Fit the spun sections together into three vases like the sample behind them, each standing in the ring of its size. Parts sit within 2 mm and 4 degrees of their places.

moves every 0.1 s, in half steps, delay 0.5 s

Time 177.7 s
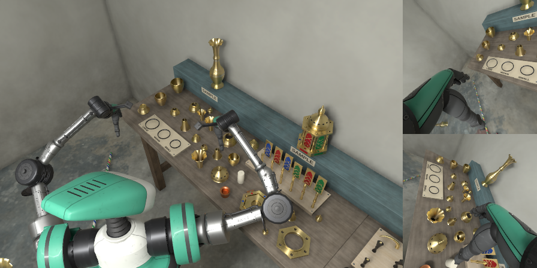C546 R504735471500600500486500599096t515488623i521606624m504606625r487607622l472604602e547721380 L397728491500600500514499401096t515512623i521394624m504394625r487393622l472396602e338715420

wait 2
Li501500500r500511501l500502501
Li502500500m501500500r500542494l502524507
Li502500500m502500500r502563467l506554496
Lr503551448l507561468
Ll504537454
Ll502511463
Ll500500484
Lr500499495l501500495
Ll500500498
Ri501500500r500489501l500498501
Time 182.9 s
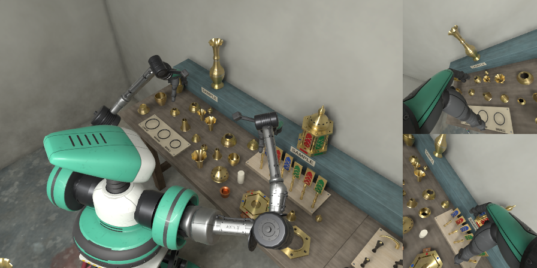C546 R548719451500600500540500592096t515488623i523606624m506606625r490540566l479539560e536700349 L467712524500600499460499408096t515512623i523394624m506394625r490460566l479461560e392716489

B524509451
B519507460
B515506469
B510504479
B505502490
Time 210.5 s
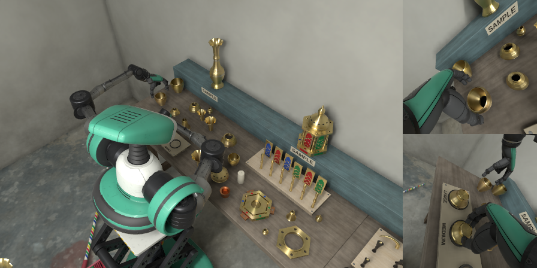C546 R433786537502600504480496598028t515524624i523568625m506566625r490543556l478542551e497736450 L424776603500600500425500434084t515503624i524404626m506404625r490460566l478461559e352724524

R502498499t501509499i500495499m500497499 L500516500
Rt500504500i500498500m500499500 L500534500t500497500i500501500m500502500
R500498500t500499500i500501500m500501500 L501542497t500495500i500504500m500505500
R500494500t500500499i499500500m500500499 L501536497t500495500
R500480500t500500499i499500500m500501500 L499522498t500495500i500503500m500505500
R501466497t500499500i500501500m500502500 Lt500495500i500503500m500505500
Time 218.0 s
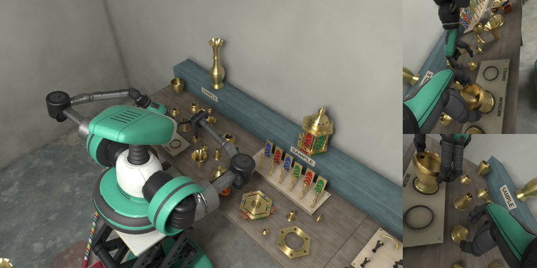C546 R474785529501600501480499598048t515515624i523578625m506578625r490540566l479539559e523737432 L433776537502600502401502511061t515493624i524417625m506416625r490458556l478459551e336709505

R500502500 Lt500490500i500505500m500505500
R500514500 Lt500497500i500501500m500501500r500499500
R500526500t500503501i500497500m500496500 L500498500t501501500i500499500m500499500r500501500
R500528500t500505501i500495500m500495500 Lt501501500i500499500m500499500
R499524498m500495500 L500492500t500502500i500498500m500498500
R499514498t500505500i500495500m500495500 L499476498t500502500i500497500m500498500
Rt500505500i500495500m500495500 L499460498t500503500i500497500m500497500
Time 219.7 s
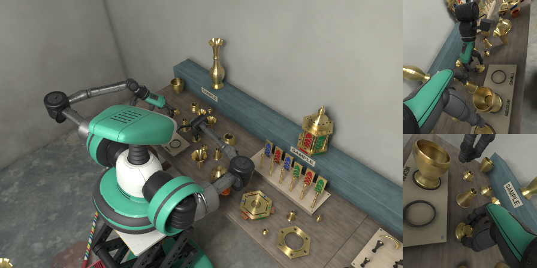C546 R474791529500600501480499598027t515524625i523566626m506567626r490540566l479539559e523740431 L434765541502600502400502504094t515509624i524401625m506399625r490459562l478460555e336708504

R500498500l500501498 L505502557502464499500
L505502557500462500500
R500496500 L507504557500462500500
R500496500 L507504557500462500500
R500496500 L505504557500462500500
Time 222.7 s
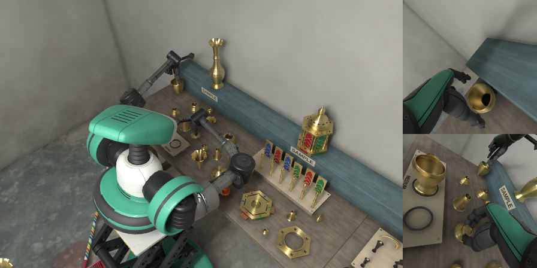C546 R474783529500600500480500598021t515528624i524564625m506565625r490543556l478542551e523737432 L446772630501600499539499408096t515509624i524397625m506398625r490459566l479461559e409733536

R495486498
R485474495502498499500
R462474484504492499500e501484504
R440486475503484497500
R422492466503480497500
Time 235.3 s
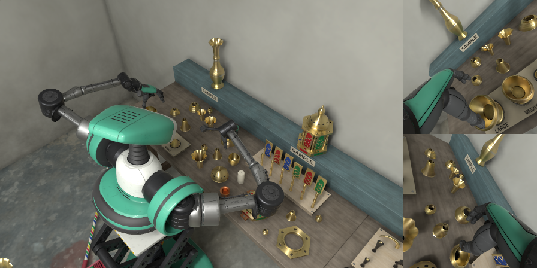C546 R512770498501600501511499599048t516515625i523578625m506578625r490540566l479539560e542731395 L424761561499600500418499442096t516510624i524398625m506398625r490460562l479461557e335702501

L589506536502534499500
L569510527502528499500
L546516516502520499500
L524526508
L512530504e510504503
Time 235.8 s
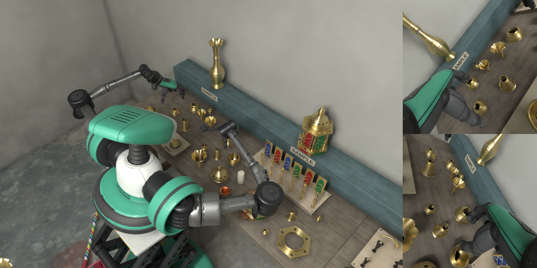C546 R512770498501600501511499599048t516515625i523578625m506578625r490540566l479539560e542731395 L449763571500600499404500473096t515509624i524398625m506398625r490460566l479461559e354725525

L505522502500500500500
hold
hold
hold
B499500501
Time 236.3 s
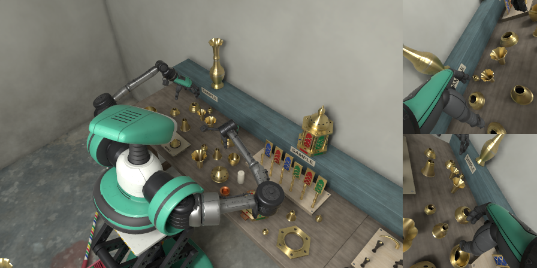C546 R512770498500600501511499599048t516515625i523578625m506578625r490540566l479539560e542731395 L465767577500600500400500495096t515509624i524398625m506398625r490460566l479461559e374737533

B495498511
B487496528
B481494541
B481494541
B487496528
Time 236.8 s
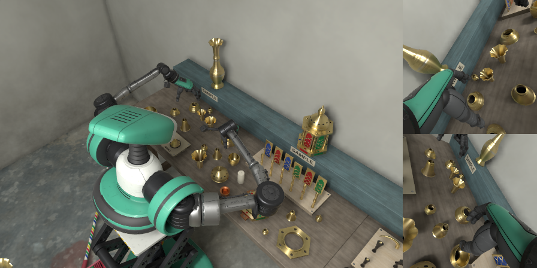C546 R512770498500600501511499599048t516515625i523578625m506578625r490540566l479539560e542731395 L466770578500600500400500495096t515509624i524398625m506398625r490460566l479461559e374737533

hold
Rt499500500
hold
hold
hold
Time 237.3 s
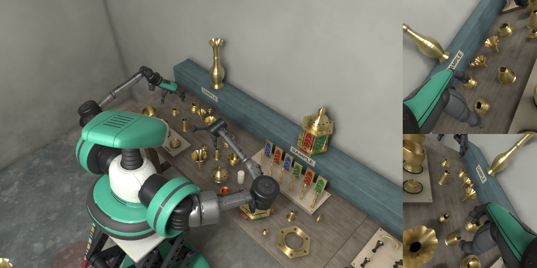C546 R498769500501600501500499600048t516515625i523578625m506578625r490540566l479539560e540731401 L443770574501600500401501483096t515509624i524398625m506398625r490460566l479461559e359737522

hold
hold
hold
hold
hold
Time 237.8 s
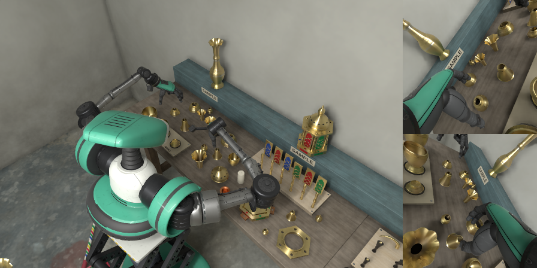C546 R498770501500600501500499600048t515515625i523578625m506578625r490540566l479539560e540731402 L442770575500600500401500483096t515509624i524398625m506398625r490460566l479461559e356737520

R514502489t500498500i500502500m500502500
R534506478t500492500i500508500m500508500
R560512464t500489500i500511500m500512500
R576516454500502500500
R583516451m500505500
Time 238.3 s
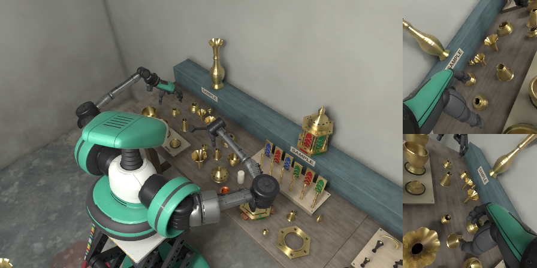C546 R497770501500600501500499600048t515515625i523578625m506578625r490540566l479539560e540731402 L442770575500600500401500483096t515509624i524398625m506398625r490460566l479461559e356737519

R574518455
R553524470
R527530484
R509522494
hold
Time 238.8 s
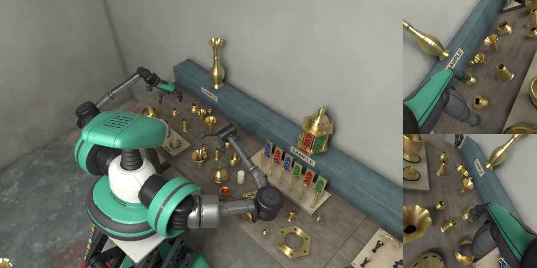C546 R513773491501600501501499600070t515505625i523589625m506590625r490540566l479539560e542732387 L442770575500600500401500483096t515509624i524398625m506398625r490460566l479461559e356737519

R500500500
hold
R500502500e500492502
R500516500
R500532500t500502500i500497500m500497500
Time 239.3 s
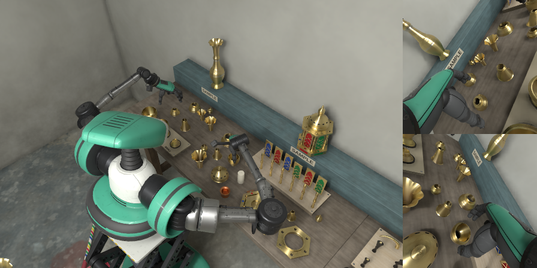C546 R520778487500600501500499600071t515504625i523589625m506590625r490540566l479539560e542734380 L442770575500600500401500483096t515509624i524398625m506398625r490460566l479461559e356737519

R498540500t500505500i500494500m500495500
R498534500m500495500
R500520500t500504500i500495500m500495500
R500508500t500504500i500495500m500495500
Ri500495500m500495500
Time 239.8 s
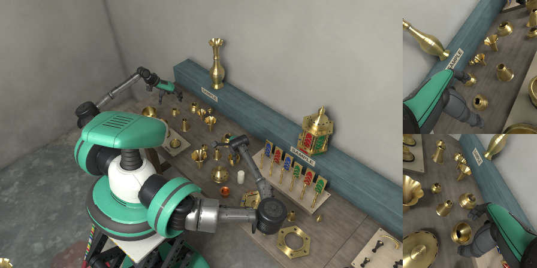C546 R520781487501600501500499600071t515504625i523589625m506590625r490540566l479539560e542733380 L442770575500600500401500483096t515509624i524398625m506398625r490460566l479461559e356737519

Rt500504500i500495500m500495500
Rt500504500i500495500m500495500
Rt500499500i500495500m500495500
Ri500501500m500494500
Rt501504500i500499500m500499500
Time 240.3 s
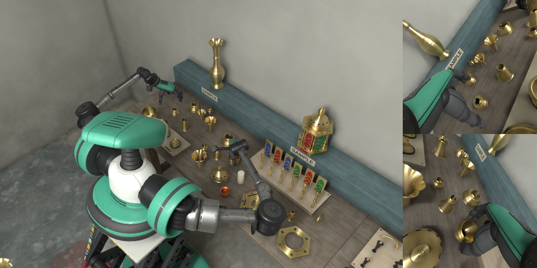C546 R520787487500600501500499600056t515510625i523581625m506582626r490540566l479539560e542736380 L442770575500600500401500483096t515509624i524398625m506398625r490460566l479461559e356737519

Rt501511499i500498500m500499499r500500498l500501498
Rt501516498i500494499m500497498r500500497l500500497
R500496500m500494498l501500497
R500494500t500513499i499491499m500492498r500500497l501501497
R500490500r500500497l501501498
R500490498l500500498
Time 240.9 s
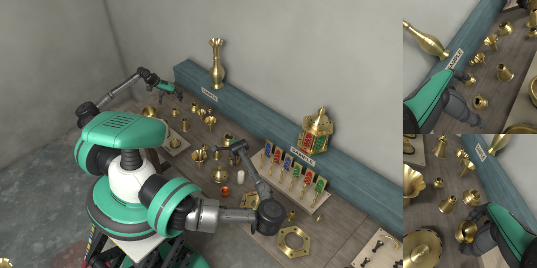C546 R520787487501600501500499600052t515510625i523577625m506576626r490540566l479539560e542736380 L442770575500600500401500483096t515509624i524398625m506398625r490460566l479461559e356737519

R500488498t501514499i499493499r500500497l500500498
R500488500
R500482500t501515498m500494499r500501497l500501498
R500478500
R500476500
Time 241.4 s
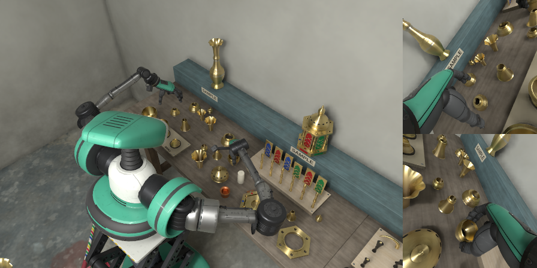C546 R520786487501600501501499600049t514513624i524576625m506576625r490540561l479540555e542735380 L442770575500600500401500483096t515509624i524398625m506398625r490460566l479461559e356737519

R500476500t501514498r500501498l500501499
R500480500
R500484498
Rm500493498r499502499l500500499
hold
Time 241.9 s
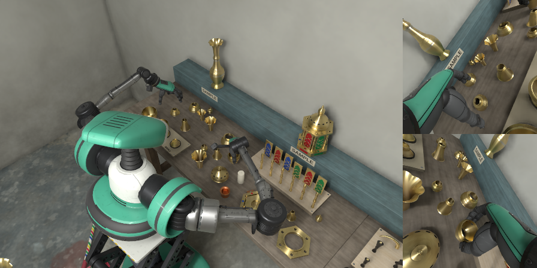C546 R520782487501600501501499600049t515513624i523577625m506577625r490541558l479541552e542734380 L442770575500600500401500483096t515509624i524398625m506398625r490460566l479461559e356737519

hold
R497480503 L514504507500498500500t500494501i500506500m500505500
R489462505 L530508516500496500500
R466454514 L553516525500494500500t500495500m500505500
R442462523500500502500e499486543 L569522534502492500500t500497500m500501500
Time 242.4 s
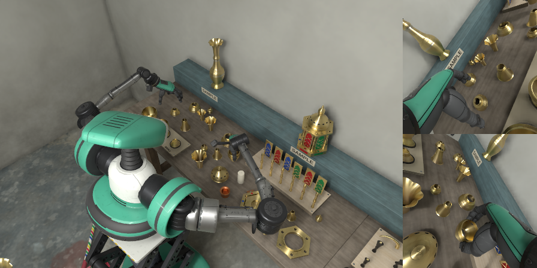C546 R520778487501600501501499600049t515513624i523577625m506577625r490542556l478542551e542733380 L442770575500600500401500483096t515509624i524398625m506398625r490460566l479461559e356737519

R418476535e496490562 L583528541502490498500t500492501i499503501m500504500r500500498l500500498
R405490542e489498578 L586528544502488498500t500501500i499500500m500501500r500500501l500500501
R397498544e482504586 L583528541502488500500t500502500r500500501l500500501
R395500544e475504590 L571526533502490500500t500504499l500500501
R395498542e469502591 L548528522i501500500
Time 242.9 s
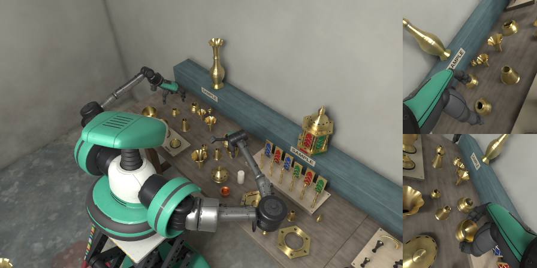C546 R517772488501600501501499600049t515513624i523577625m506576625r490543556l478542551e542731382 L448772578500600499402500480085t515503625i524404625m506402625r490460566l479461559e363739521

R395496542502500502500e461500589 L523528513
R395498542e454500588 L507522505502498500500
R395498544e447498586
R395500542e439500583
R397498542e434498578
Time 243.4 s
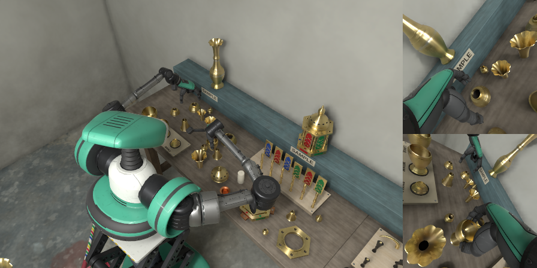C546 R493769499500600501501499600049t515513624i523577625m506576625r490543556l478542551e539731403 L469780587501600499404501471083t515502625i523404625m506404625r490460566l479461560e386742525

R406502538e437502565
R421510532e442502552
R450520522502500502500e462506531
R476530510
R494522501
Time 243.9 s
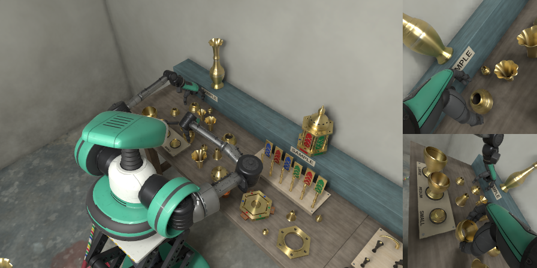C546 R465769511499600501501499600049t515513624i523577625m506576625r490543556l478542551e527731427 L472784589501600500405501470083t515503624i524404625m506404625r490460566l479461560e390743524

hold
R500498498
hold
R500500500
R500504500
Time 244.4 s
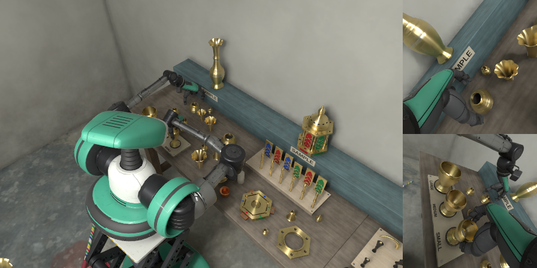C546 R448774519498600502501498600049t515513624i523577625m506576625r490543556l478542551e515732439 L472784589501600500405501470083t515503624i524404625m506404625r490460566l479461560e390743524

R500508500
R500510498
R500510498
R500510498
R500510500500500498500
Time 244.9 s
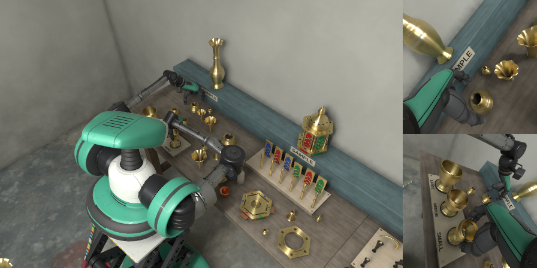C546 R448774519498600502501498600049t515513624i523577625m506576625r490543556l478542551e515733439 L472784589501600500405501470083t515503624i524404625m506404625r490460566l479461560e390743524

R500510500
R500510500
R500508500
R500504498
R500504498
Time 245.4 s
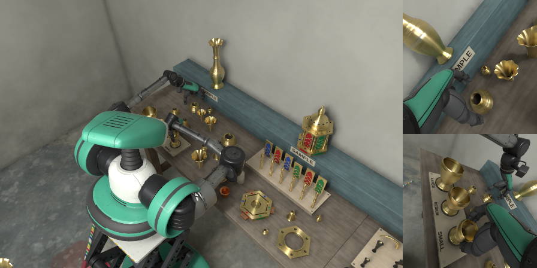C546 R448778519498600502501498600049t515513624i523577625m506576625r490543556l478542551e515734438 L472784589501600500405501470083t515503624i524404625m506404625r490460566l479461560e390743524

R500498500
Rt502514499i499492499
hold
hold
hold
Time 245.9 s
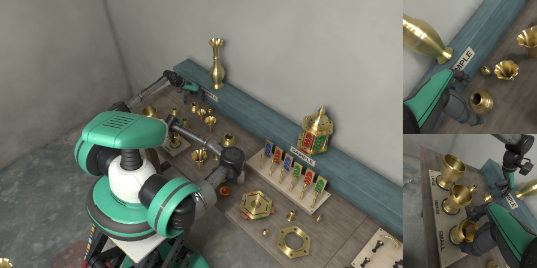C546 R448779519499600502501498600048t514513624i523577625m506576625r490543556l478542551e515735438 L472784589501600500405501470083t515503624i524404625m506404625r490460566l479461560e390743524

hold
L500514500
R502500500t501511499i500494499m500495499 L500532500
Rt500504500i500498500m500498500 L500544498
Rt500499500i500501500m500501500 L500544498
R500498498t500499500i500501500m500501500 L500536500
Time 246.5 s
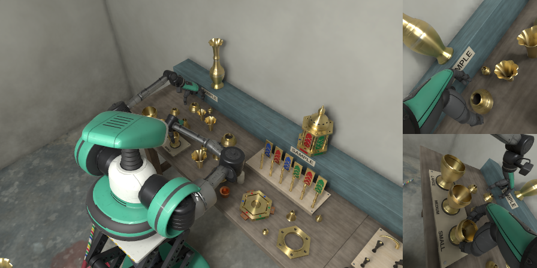C546 R448779519499600502501498600049t515513624i523577625m506576625r490543556l478542551e515735439 L472784589501600500405501470083t515503624i524404625m506404625r490460566l479461560e390743524

R500494498t500498500i500502500m500502500 L500524500
R500480500t500498500i500502500m500502500 L500512500
R500462500t500502500i500497500m500497500r500497510l501498509
R502448498t500505500i500498500m500498500
R508446492500502500500t500510499i500496499m500496499r500498507l501499506
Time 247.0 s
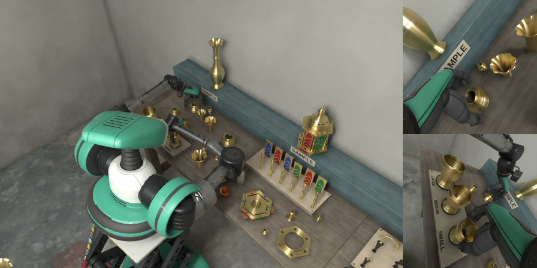C546 R448779519499600502501498600050t515512625i524577625m506577625r490543556l478542551e515735438 L472792589501600500405501470083t515503624i524404625m506404625r490460566l479461560e391746523

R528462477500506500500t500514498i499494499m500494498r500501498l500501498 Lm501499500
R549484462500510500500t500503500i500497500m500498500r500500501l500500501
R568498448500512500500t500500501i500500501e556498448
R580502437500514500500t500503500i500498500m500498500r500500502l501499501e563498435
R584502434498516500500t500501500i500499500m500499500r500500501l500500501e563500426
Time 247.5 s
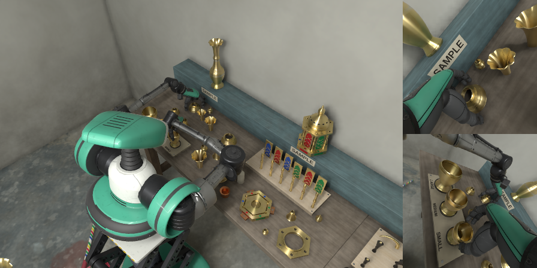C546 R448772519499600502501498600050t515512625i524577625m506577625r490540563l479539557e515732439 L472795589502600500405502470084t515503624i524404625m506404625r490460566l479461560e391747523

R586504434498516500500t500499500i501500500m500501500e558502419 Lt500499501
R586504434498516500500t500498500i500501500
R585502432498516500500i500501500
R585504432498516498500l501500500
R585504432498516498500 Lt500498500i500501500m500502500
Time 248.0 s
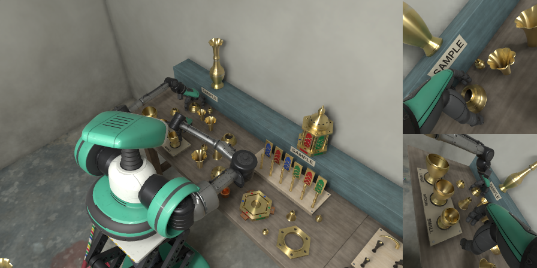C546 R462768508499600503510497599038t515520624i523574625m506573625r490540565l479539559e526730428 L472795589501600500405502470084t515503624i524404625m507404625r490460566l479461560e391747523

R586502434498516498500e528492395 Lt501494501i499504501m499504501r500499498l500500498
R586502434498516500500e521486391 Lt501489501i499506501m499507500r500500497l501500497
R586502434500516500500 Lt500490501m500505500r500500497
R585504432498516500500 Lt500493501i500501500r500500497l501499497
R586502434498516498500 Lt500504499i501494499m500495500r500500502l500500502
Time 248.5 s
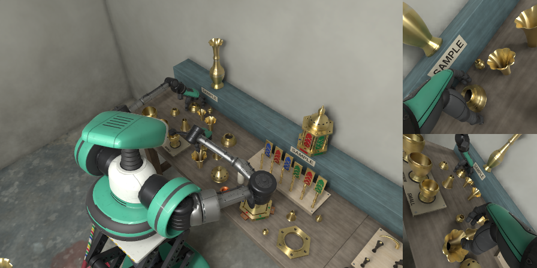C546 R484769489499600503524498597038t515520624i524573625m506574625r490540566l478539560e539732404 L472795589501600500405501470084t515502625i524404625m507403625r490460566l479461560e391747523

R586504434498516498500 Lt500506498r500500502l500500502
R586504434500516500500 Lt500507498i500496499
R585502434500516500500 Lt500506499m500498500r500500502l500500501
R585502432498516500500 Lt500501500l500500501
R586502434498516500500 Lm500497500r500500501
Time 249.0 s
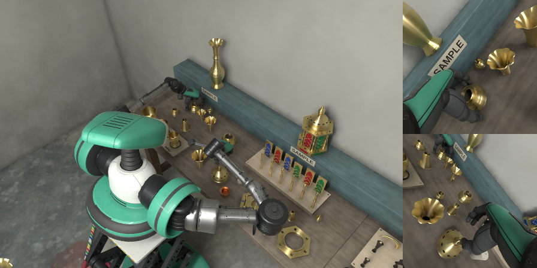C546 R506769471500600502538498592038t515520624i524573625m506574625r490540566l479539560e542729374 L472795589501600500405501470073t515497626i523410626m506409625r490460563l479461557e391747523

R586502434500516500500 Lt500498500
R586502434500516498500
R586502434500516498500
R586504434498516500500e461490453
R585504432498516500500 Lt500499501
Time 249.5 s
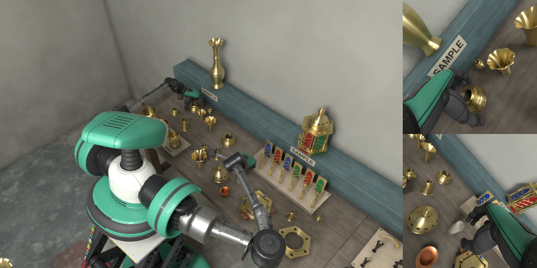C546 R528770453500600502551498586038t515520624i524573625m506574625r490540566l479539560e534725347 L472795589501600500405502470085t515505624i523404625m506405625r490460566l479461559e391747523

R583502432500516500500 Lm500499501
R583504432500516498500
R582504436500516498500
R568518448498514500500 Lt501499500
R550534460498510500500
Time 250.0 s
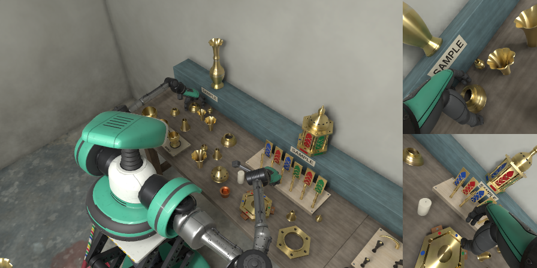C546 R552771433500600501564499577038t515520624i524573625m506574625r490540566l479539560e520720328 L472795589502600500405502470084t515503624i523404625m506403625r490460566l479461559e391747523

R530542477 Lm501500500
R512540489
R503524497
R500508500 Lm500501499
hold
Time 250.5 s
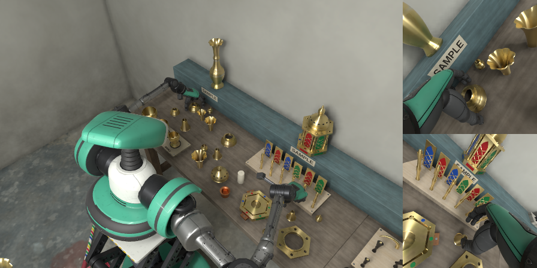C546 R571773417500600501573499568038t515520624i524573625m506574625r490540566l479539560e515718324 L472795589502600501405502470084t515503625i523404625m506403626r490460566l479461559e391747523

hold
hold
Lt500500499
R498498502
hold
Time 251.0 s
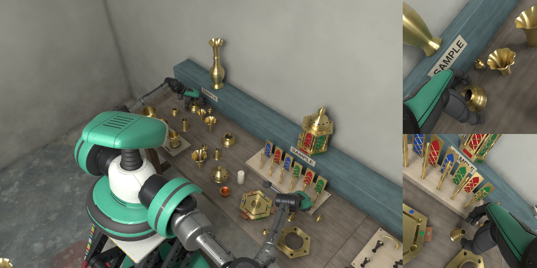C546 R575781414500600500575500566038t515520624i524573625m506574625r490540566l479539560e515717325 L472795589501600501405502470083t515502625i523404625m507404625r490460566l479461559e391747523

Lm500500501
hold
Lt500500501
hold
L498502500
Lt500496500i500504500m500502500
L500504500t500495500i500506500m500505500
L500504500
Lt500494500i500506500m500505500
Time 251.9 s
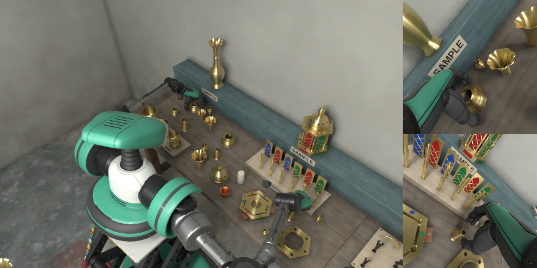C546 R575781414500600500575499566038t515520624i524573625m506574625r490540566l479539560e515717325 L472795589502600501405502470083t515503624i523404625m507404625r490460566l479461559e391747523

Lt500494500i500506500m500505500
Lt500494500i500506500m500505500
Lt500493500i500506500m500505500
Li500505500m500505500
Lt500493500i500505500m500505500
Lt500498500i501500500m500505500
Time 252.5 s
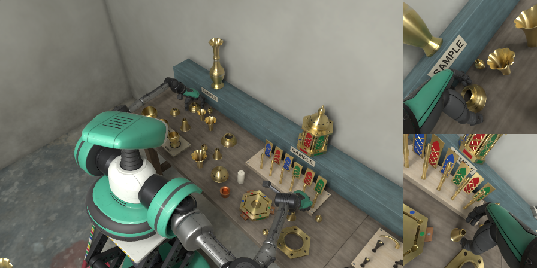C546 R575781414500600500575499566038t515520624i524573625m506574625r490540566l479539560e515717325 L472795589501600501405501470074t515499624i523412625m507408625r490460566l479461559e391747523

Lm500505500
Lm500505500
Li499500500m500505500
Lt500495501i499502500m500501500
Lt500489501i499504500m500502500r500500498l500500499
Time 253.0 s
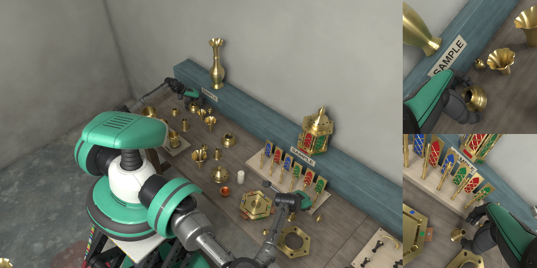C546 R575781414500600500575499566038t515520624i524573625m506574625r490540566l479539560e515717325 L472795589501600500405501470065t515496624i524418625m507414625r490460566l479461559e391747523

Lt501483500i500507500m500505499r500500497l500500497
L500504500t501482500i500507500m500507499r500500497l501500497
L500502500t501483499r500500497
L500500500t501483499i499507499r500500497l501499498
L500496500r500500497l500500498
L500492500i499508499r500500497l500500498
L500488500r500500497l500500498
